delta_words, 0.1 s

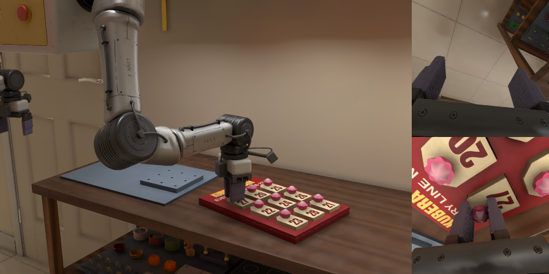R 70 455 1138, 1 100 1, 36 0 -93, 23. L -660 381 1558, 0 100 0, 94 0 -33, 94. Camera 499, 0 26 97, 100 1 0

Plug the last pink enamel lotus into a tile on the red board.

R right 0 tipaway 0 open 15 L right 0
